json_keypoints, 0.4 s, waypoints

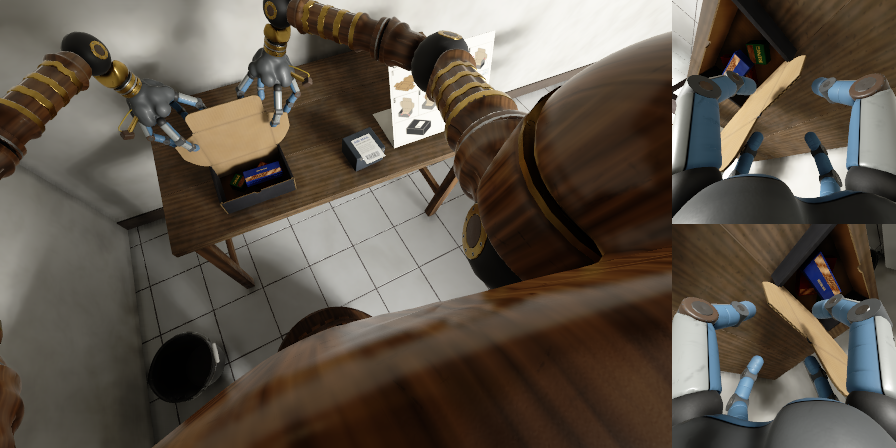R 826 -174 1011, 0 34 -94, 9 94 34, 109, tips 0 -65 179, 65 0 178, 0 64 178, -64 0 179. L 847 72 1012, -6 -33 -94, 7 94 -34, 109, tips 0 64 179, 64 0 178, 0 -64 178, -64 0 178. Base. Camera 94 -29 1682, 36 -20 -91, -47 -88 0
{"right": {"points": [825.6, -215.0, 1123.4, 819.7, -234.6, 988.7, 831.7, -113.6, 1032.5], "thumb": [0.0, -64.8, 178.8], "index": [64.7, -0.1, 178.4], "middle": [0.1, 64.1, 178.5], "ring": [-64.1, -0.1, 178.6]}, "left": {"points": [853.5, 111.8, 1124.4, 851.3, 132.1, 989.8, 842.5, 11.3, 1033.2], "thumb": [0.0, 64.3, 178.8], "index": [63.9, -0.1, 178.4], "middle": [0.3, -63.9, 178.3], "ring": [-64.0, 0.2, 178.5]}, "base": [0.0, 0.0, 0.000]}

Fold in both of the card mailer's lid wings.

{"right": {"points": [826.3, -213.9, 1123.4, 820.6, -233.2, 988.5, 832.6, -112.1, 1032.9], "thumb": [0.0, -64.9, 178.8], "index": [65.1, -0.1, 178.5], "middle": [0.1, 63.9, 178.5], "ring": [-63.9, -0.2, 178.6]}, "left": {"points": [853.3, 110.7, 1124.5, 851.2, 130.8, 989.8, 842.5, 9.9, 1033.6], "thumb": [0.0, 64.5, 178.8], "index": [64.3, -0.1, 178.5], "middle": [0.3, -64.2, 178.4], "ring": [-64.3, 0.2, 178.5]}, "base": [0.0, 0.1, 0.000]}
